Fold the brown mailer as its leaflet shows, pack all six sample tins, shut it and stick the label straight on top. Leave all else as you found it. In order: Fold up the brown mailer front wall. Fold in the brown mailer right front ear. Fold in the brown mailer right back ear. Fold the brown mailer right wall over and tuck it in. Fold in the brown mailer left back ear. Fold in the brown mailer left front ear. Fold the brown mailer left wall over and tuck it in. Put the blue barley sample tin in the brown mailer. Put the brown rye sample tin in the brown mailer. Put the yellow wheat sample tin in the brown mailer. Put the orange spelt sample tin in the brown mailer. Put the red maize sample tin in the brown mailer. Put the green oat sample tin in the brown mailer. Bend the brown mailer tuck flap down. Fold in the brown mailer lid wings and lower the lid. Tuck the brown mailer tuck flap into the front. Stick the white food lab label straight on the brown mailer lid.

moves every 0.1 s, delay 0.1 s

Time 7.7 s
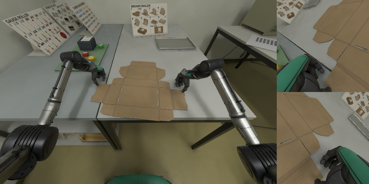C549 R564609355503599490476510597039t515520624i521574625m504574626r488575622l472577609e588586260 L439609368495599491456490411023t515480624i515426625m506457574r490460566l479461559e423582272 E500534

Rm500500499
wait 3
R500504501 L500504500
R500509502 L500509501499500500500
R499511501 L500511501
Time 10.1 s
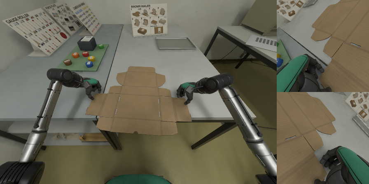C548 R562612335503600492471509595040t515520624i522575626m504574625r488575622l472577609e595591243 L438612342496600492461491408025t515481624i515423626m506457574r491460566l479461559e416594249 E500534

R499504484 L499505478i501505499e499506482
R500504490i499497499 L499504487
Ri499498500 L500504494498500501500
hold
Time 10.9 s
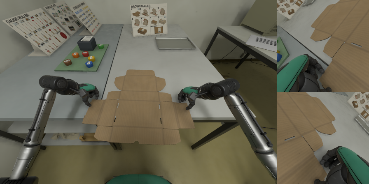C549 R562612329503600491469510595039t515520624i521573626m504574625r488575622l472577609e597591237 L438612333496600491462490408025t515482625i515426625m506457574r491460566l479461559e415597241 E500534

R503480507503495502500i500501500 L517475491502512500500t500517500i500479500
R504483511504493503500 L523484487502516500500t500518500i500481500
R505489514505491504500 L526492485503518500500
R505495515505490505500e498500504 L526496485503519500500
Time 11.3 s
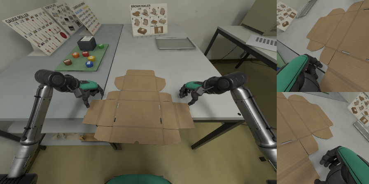C549 R563605332500600495462505592039t515520624i521574626m504575626r488575622l472577609e598590240 L445604329495600494446492417057t515502625i515402626m506457574r491460566l479461559e414596243 E500534

R505498515506490505500 L526498485503519500500
R504500514506491505500 L526497485503519500500
R505500514506491505500 L527497484503519499500
R505500514506491504500 L526497484503518499500
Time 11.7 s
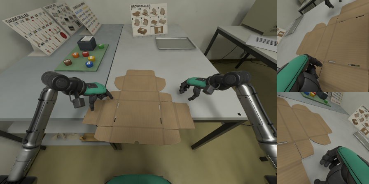C549 R565604338494600503449495586040t515520624i521574626m504575626r488575622l472577609e597589242 L456602323493600501425496435062t515506625i515400626m506457574r491460566l479461559e414596242 E500534

R505500515506491504500 L526498485503518500500
R505501515506491505500 L526498485503519500500e505502502
R505500515506490505500 L526497485503519500500e506502503
R505500514506490505500 L526497485503518499500e506502504
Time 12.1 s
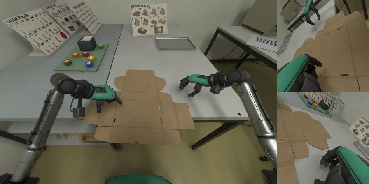C549 R567604345486599510439484577040t515520624i521574626m504575626r488575622l472577609e597589245 L467602316494600507410498457062t515506625i515400626m506457574r491460566l479461559e415596242 E500534

R505500514506491504500 L526497485503518499500
R505501514505491504500 L525498485503519500500
R504500515505490505500 L525498484503519500500
R504500515506490505500 L525499482503518499500
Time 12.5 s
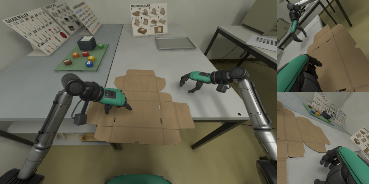C549 R569604351478596515430474566040t515520624i521574626m504575626r488575622l472577609e596587250 L478600310497599513401499483062t515506625i515400626m506457574r491460566l479461559e417597244 E500534

R505500515506491504500 L522504477503516499500
R505500514506491504500 L517510472502513500500
R505501514505491504500 L509516470501507500500
R505500514505491504500 L502516473
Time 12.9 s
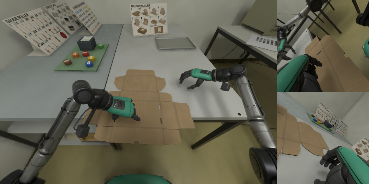C549 R570604358470593519424464553040t515520624i521574626m504575626r488575622l472577609e593585257 L487603300500598517400499504062t515506625i515400626m506457574r491460566l479461559e417597243 E500534

R503500509503494503500 L499511483
hold
hold
hold
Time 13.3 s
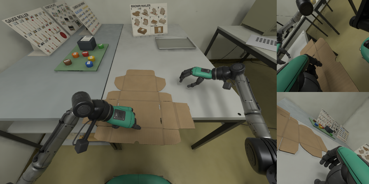C549 R571604361465591520421459547040t515520624i521574626m504575626r488575622l472577609e591582263 L487607295501598518400500505062t515506625i515400626m506457574r491460566l479461559e415598235 E500534

hold
hold
R501499500
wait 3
Rt504502501i500505500
Rt528515499i501523499m500512502r500505501l500501500
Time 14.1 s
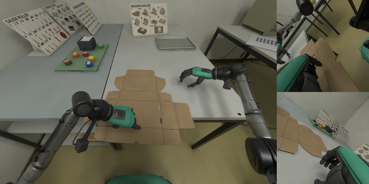C549 R571604361465591520421460547040t515520624i521574626m504575626r488575622l472577609e592582263 L487607295501598517400500505062t515506625i515400626m506457574r491460566l479461559e415598236 E500534

Rt548536486i503544491m500531502r498524501l497509499
Rt549556469i505559475m500564487r497545494l493522494
Rt523564456m500563477r496558480l490536484
Rt496553461i502522484m500539481r497545477l491535479
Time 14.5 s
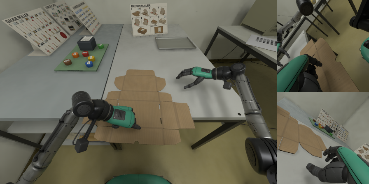C549 R571604361465591520421460547047t562550614i524616618m504607628r486598623l470586608e592582263 L487607295501598517400500505062t515506625i515400626m506457574r491460566l479461559e415598236 E500534

Rt485532476i501509492m500514490l495521486
Rt489514489i501506494m500507493r499510490l498508493
Rt493505498m501506494l499505495
R499510500m501505495 L500506499e502502495
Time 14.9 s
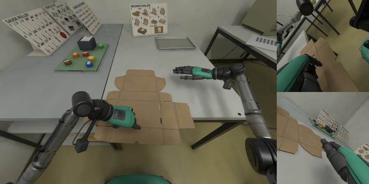C549 R571604361465591520421460547028t559602574i526642599m504648607r483643600l461619589e592582263 L487607295501598517400500505062t515506625i515400626m506457574r491460566l479461559e415598236 E500534

R498528501 L500518498e501502488
R497542501m500501499l500501498 L500522498
R496544502 L499516499
R495537502501500500500l500500499 L500510500
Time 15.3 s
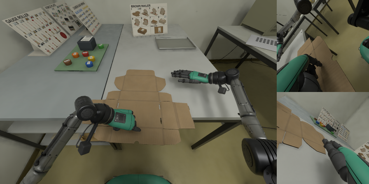C549 R571614361465591520422460547030t556604574i527644597m505653602r483645598l460623585e589583263 L487613294500599517400500505062t515506625i515400626m506457574r491460566l479461559e415599232 E500534

R495525502l499500500 L500509500t501494501i500505501
R490514503l500500501 L500507500t501486502i500513502m500500497r500500497l500499498
R480505504 L500503499t501477502i500521503l501500497
R471501504 Lt500504499i500495499m500500501r499500501l500500501
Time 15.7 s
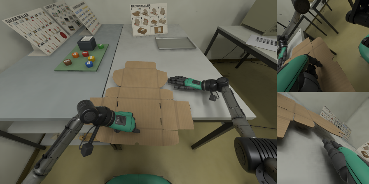C549 R568626362465591521422459547030t556604574i527644597m505653602r483645598l460623584e586584264 L487616294500598517400499505056t515502625i515406627m506457574r491460566l479461559e414599230 E500534

R469500504l500500499 Lt499512498l500500502
R469499505 L500497500t499519497r500500502l500500502
R469499505 L500493500501500500500t500513497
R476499504 L500487504504500499500
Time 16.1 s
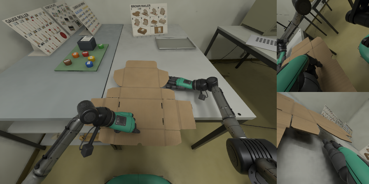C549 R556627364465591521421459547030t556604574i527644597m505653602r483645598l460622586e581587265 L487616294500598517400500505061t515505625i515402626m506457574r490460566l479461560e414599230 E500534

R488499501l499502498 L500481509508500499500t500500499
L501479515512500499500t500496501
R500499500 L501483521516500499500t500495502
Rl500501498 L501490526519500499500
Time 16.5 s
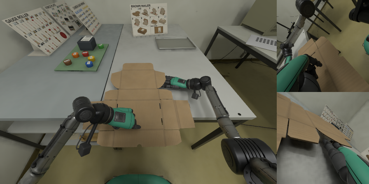C549 R550626365465591521421459547030t556604574i527644597m505653602r483645598l460623586e579588265 L487609298501596528400500505065t515509623i515401626m506457575r490460566l479461560e414598232 E500534

L501498527520500499500e500501494
Rl501500500 L501504526519500499500t500498500
Rl500499501 L502507526519500499500
Rl500499501 L501510522517500499500
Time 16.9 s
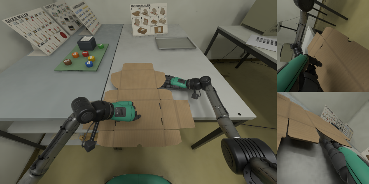C549 R550626365465591521422459547030t556604574i527644597m505653602r483645598l460624584e579587265 L488607310502585552400500505062t515506625i515401626m506457575r490460566l479461560e413598231 E500534

L501515514512500500500
L500518506506500500500
L500518502
R493494501498498499500 L499514500
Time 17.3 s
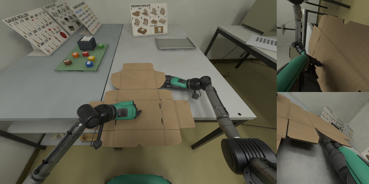C549 R550626365465591521422459547029t556604574i527644597m505653602r483645598l460623585e579587265 L488612317503575566400500505062t514506624i515401626m506457575r490460566l479461560e413598227 E500534

R481485504494495498500 L499511500
R476474503491491500500i500500499 L499508501499500500500t505499501
R482466497488489503500 Lt507498501
R489462489486488505500 Li506499500
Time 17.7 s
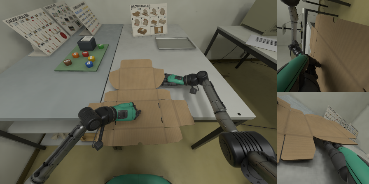C549 R544621366465593512418463544030t554604576i527643597m505653602r483645598l460623585e577584270 L488613318503573568400500504063t509508623i511401625m506457575r490460566l479461559e412598226 E500534

R491462483485489506500t502501498 L500510500t510497501
R491466477484490507500 Lt511496502i507500500
R490469472485490508500t503500497 Lt512496501i508500500
R490472468485490508500t500501498i500500501 Lt512496501
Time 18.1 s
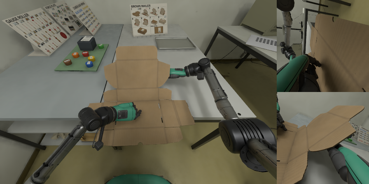C549 R539606358457589487415465538029t553604575i527643596m505653602r483645598l460623585e577578276 L488614318503573568400500504064t510507624i512400625m506457575r490460566l479461560e412598226 E500534

R490475465485491507500t498501498 Lt513496501i507502501
R490479463485492506500t503499499
R490482462486492506500e503512487 Lt513495502
R490486460486493505500t506498500e510512482 Lt513495502i506503502
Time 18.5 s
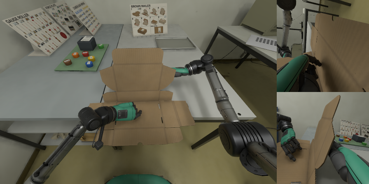C549 R534595343452579463414463535027t550606573i527643597m505653602r483645598l460623585e577580274 L488613318503573568400500504064t512507623i514399624m506457575r490460566l479461560e412598226 E500534

R491490458486495504500t504498500e517512477 Lt514494502
R491495457487497503500t504498501e519514472 Lt514494501i506503502
R491500457489499502500e515517469 Lt515494502i506503502
R493505456492499502500t504498501e511519464
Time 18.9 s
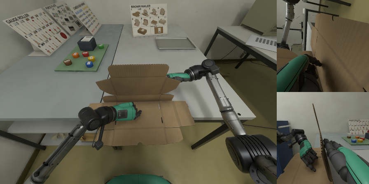C548 R530590325451568446413465535029t555604573i527643597m505653602r483645598l460623585e583586265 L488613318503573568400500505064t513507624i515400625m506457575r490460566l479461560e412598226 E500534

R495510456t501499501 Lt515493501
R497510466498500501500 Lt516493501i506503501
R499506483t500500501
R501498507
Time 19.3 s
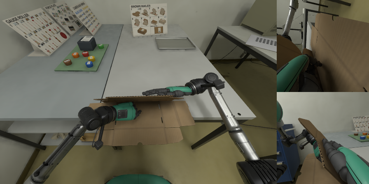C548 R528593307450563441413467537030t557603574i527643597m505653602r483645598l460623585e587593250 L488613318503573568400500505063t513507624i515400626m506457575r490460566l479461560e412598227 E500534

R502491531t499500501 Lt516493501
R506490546503500499500t500500501 L500510498i505504501
R510494550508500498500 Lt516492501
R515500549511502498500 Li505505502
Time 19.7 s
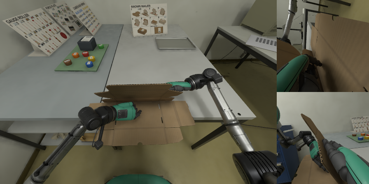C549 R529591316450563441413466537030t557603575i527643597m505653602r483645598l460623585e585589259 L488613318503573568400500505063t514507624i516400625m506457575r490460566l479461560e412598227 E500534

R519506547513503497500t502499500 Lt516492501
R523510543514506496500t501500500
R525513539514510495500 Li504506501
R527516534513513494500t499500500 Lt516491501
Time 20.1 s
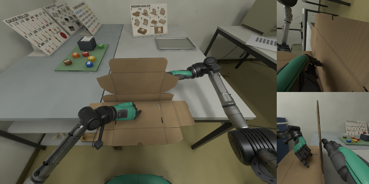C549 R536592336450574455414463535030t558603575i527643597m505653602r483645598l460623585e583580271 L488613318503573568400500505063t514507624i516400625m506457575r490460566l479461560e412598227 E500534

R529517530512514494500t498501500 Lt517491501
R531516526511515494500t497501500
R533515522509515494500t495502500 Li504507502
R535515518508516494500t499501499 Lt517490501
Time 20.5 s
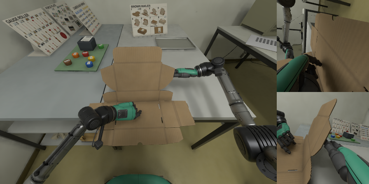C549 R548599349450583477419463545030t556604575i527643597m505653602r483645598l460623585e586578271 L488613318503573568400500505064t514507624i516399625m506457575r490460566l479461560e412598227 E500534

R537514515507517494500t501500500
R541511511505517495500
R546508507503518496500t501499500 Li504508503
R548507504503518497500t501499500 Lt517489502
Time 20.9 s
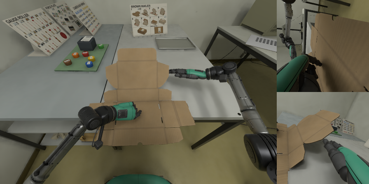C549 R564604356453588496428465560029t555604574i527643597m505653602r483645598l460623585e592580265 L488613318503573568400500505064t515507624i516399625m506457575r490460566l479461559e412598227 E500534

R550506502502518498500t501500500
R539505501501514498500 Li503508502
R520502501501507499500
R504501501t499500500 Li503507501
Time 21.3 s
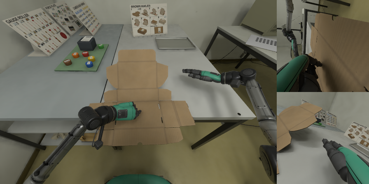C548 R583607358457590510444465575030t556604574i527643597m505653602r483645598l460623585e598581257 L488613318503573568400499505063t515507624i515401626m506457575r490460566l479461560e412598227 E500534

Lt518489501
hold
Lt518489501
Li503508502
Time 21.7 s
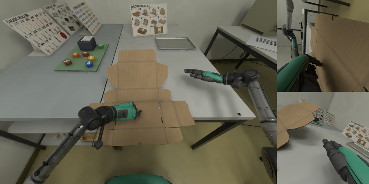C549 R584607358457590511445464575030t555604574i527643597m505653602r483645598l460623585e598581257 L488613318503573568400499505063t515506624i515400625m506457575r490460566l479461560e412598227 E500534

R499501502
Lt518488501i503509502
R499501501
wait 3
Rt511492504i499495505m500498502
Rt523468520i497486514m500487511r501494506l501499502
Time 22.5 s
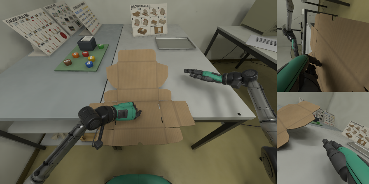C549 R584607358457590511445464575030t555604574i527643597m505653602r483645598l460623585e598581257 L488613318503573568400499505063t515506624i515400625m506457575r490460566l479461560e412598227 E500534

Rt515438539i495472523m499473519r502487512l503496506 Lt519488502
Rt481414546i496470521m499465518r504476519l507489512 Li504510503
Rt441412532i497479512m500470512r504474516l509488512
Rt444441514i499487506m500480506r503482510l508487511
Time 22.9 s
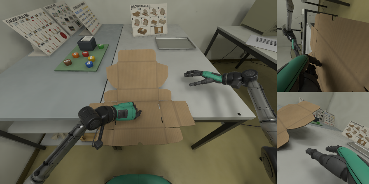C548 R584607358457590511445464575059t573549610i522618618m504628620r485632609l463619590e598581257 L488613318503573568400499505063t515506624i515400625m506457575r490460566l479461560e412598227 E500534

Rt465468500m500489503r501485506 Li503509502
Rt488488497m500494501r500491503 Li503509502
R498499498501500500500t495495498l501498502 L500510498496499499500
R492493484507498503500l502498501 L500510500490499500500
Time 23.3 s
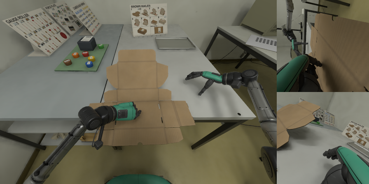C549 R584607358457590511445464575096t518489624i521605624m504607626r487609621l470605601e598581257 L488613318503573568400499505062t515506625i515401626m506457575r490460566l479461559e412598227 E500534

R486487468513496505500 L500509501483498500500
R482484459517494507500l501500500 L500509502479498500500
R481483458518493507500l500499501 L500510502478498500500t518489501e514502523
R481483458517493507500 L500510502478498499500t519490501
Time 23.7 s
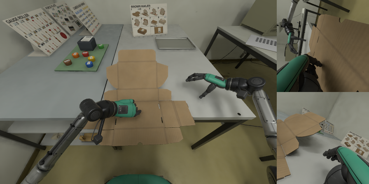C548 R579602347452584523444450566096t515488623i521605624m504606625r487607621l472604602e598588243 L488613319502583556400500504062t515506625i515401626m506457575r490460566l479461560e414598234 E500534

R481483458517494507500l499500500 L500510502478497500500i503508501
R481483458517494508500l500501499 L500511502478497500500
R480483459517493508500 L499511502478497500500t519490501i502507501
R480483459517493507500l500502499 L499512502478497500500
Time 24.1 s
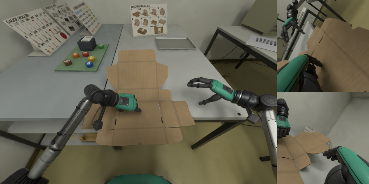C548 R571594330442572539444430545096t515488623i521605624m504606625r487607621l472602603e592596225 L488613319501595531400500502062t515507624i516402626m506457575r490460566l479461560e420598246 E500534

R478484458517493507500 L499512502479497500500
R474487456516493507500 L499512501479497500500t517490500i501506501
R470490456515494507500 L499512501479497500500t515490500i500506501
R465495458511495506500e475498460 L500512501479497500500t510491500i499506501
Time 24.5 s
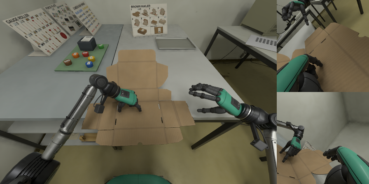C548 R561587312432555549448417522096t515488623i521605624m504606625r487607621l472604602e580600211 L488613320500600504400500500061t521506625i517402626m506457575r490460566l479461560e425595255 E500534

R462501461508496506500e490488454 L499512500481498500500t508491501
R459507463504497505500e501480452 L499512499487498500500t504491501i498505501
R457511466501497504500e501479455 Lt504494501
R456513468499498503500e500478461 Lt501494501
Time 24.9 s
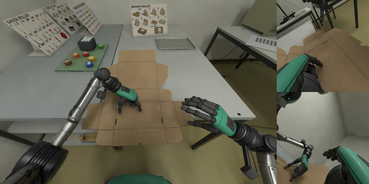C548 R545587296426544551453412508096t515488623i521605624m504606625r487607621l472604602e574597192 L488613321501598481400500498059t527503624i517402625m506457575r490460566l479461560e429592262 E500534

R456514469499499503500e494479466 Lt500495501i498505501
R456514470499499503500e496479470 Lt498495501i498504501
R456517472498498503500e495482476 Lt496496501
R460526479e500489488 Lt494496501i498503501
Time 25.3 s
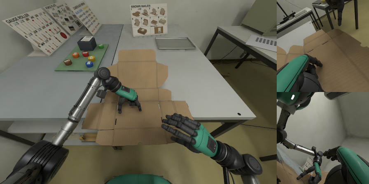C548 R526592282424541550457410508096t515488623i521605624m504606625r487607621l472604602e573587177 L489613320501598480400501497059t526504624i516402626m506457575r490460566l479461560e430592262 E500534

R465535489499499501500e497499499 Lt492496502
R469536501e497510510 Lt490497501
R471528512e496517518 Lt489497501i499502500
R473516520e496519522 Lt487497500i499501500
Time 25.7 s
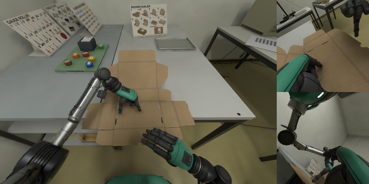C548 R511605277422540548459409509096t515488623i521605624m504606625r487607621l472604602e571586176 L489613320501598480400500497058t525504626i515403626m506457575r490460566l479461560e429592262 E500534

R477503524e495517522 Lt485497499i499500499
R486487518500500499500e500509513 Lt483497499i499499499
R495474510501501498500e506501504 Lt482497499i499498499
R498467507502501497500t498502501 Lt482497499i500497498
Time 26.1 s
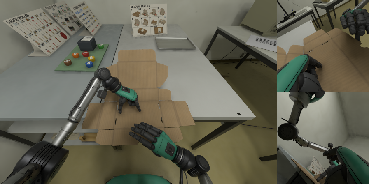C548 R502607284422541548458410509096t517486622i521605624m504606625r487607621l472604602e570593184 L489613320501598480400500496059t522505625i514405626m506457575r490460566l479461560e429593262 E500534

R498466509503502496500t497504501 Lt482497499i501496498
R497470515504502495500t497506502 Lt482496499i501496498
R496475521504502494500 Lt482496499i501494497
R496482528504502494500t496507502 Li502492496
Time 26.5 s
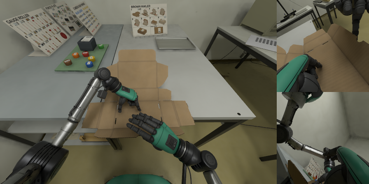C548 R501594287426543551454412507096t518484622i521605624m504606625r487607621l472604602e573593185 L489613320500598480400499495060t517506625i514404626m506457575r490460566l479461559e429593262 E500534

R496490532503503494500t495508502 Li502490495
R498499533503503495500t494510503 Lt486496499i502489495
R501507532504502495500t493509502 Lt490494499
R507514528504502496500t494509502 Lt496491501i501497500
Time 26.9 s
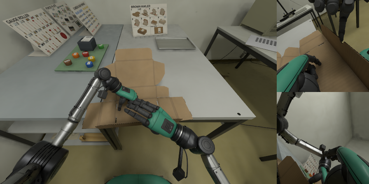C548 R499589299431546556447415505096t517485622i521605624m504606625r487607621l472604602e576598197 L488613320499598480400498495069t506510623i515395622m506457575r490460566l479461560e429592262 E500534

R513520523503502497500 L499509499t501490502i501502501
R515526519501501498500 Lt505489503i501505502
R514527515t496499499 Lt508488504i501507503
R509519510t495498499 Lt510488504i500508504
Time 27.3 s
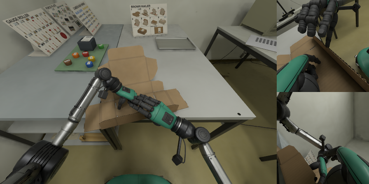C548 R504596308435548559443418504096t515494625i521605624m504606625r487607621l472604602e576600203 L488614321498598481400497496071t501510621i515391621m506457575r490460566l479461560e429592262 E500534

R502507503501500500500t495497498 Lt512487504i501510504
R490487492501499501500t494498498 Lt513486504i501511504
R481472481500498502500t494498498e507495491 Lt513486505i501512504
R486470467498497505500t494504500 Lt516485505i501513504
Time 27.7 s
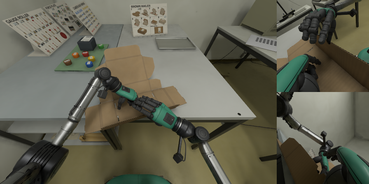C549 R505598308435548559443418504096t515488622i521605624m504606625r487607621l472604602e575600203 L488613321499598481400498496070t504510622i515394623m506457575r490460566l479461560e429592262 E500534

R500481458496496507500t497505501 Lt517485504i500514503
R522495463495496506500 Lt518485504i500514503
R541505475495495504500t503500501 Lt516485503i500514503
R553510488495492501500t504497501
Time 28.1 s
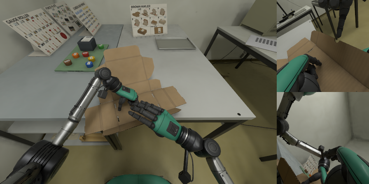C548 R505590294429545554449414506096t510492623i521605624m504606625r487607621l472604602e578594191 L489613321499598481400499497065t513508624i515398625m506457575r490460566l479461560e430592263 E500534

R557509497493488498500t504496500 Lt511487502i501513503
R558507503492485496500
R555505505492485495500e539491528 Lt508487502i501513503
R536503504495491496500e527492519 Lt506488502i500514502
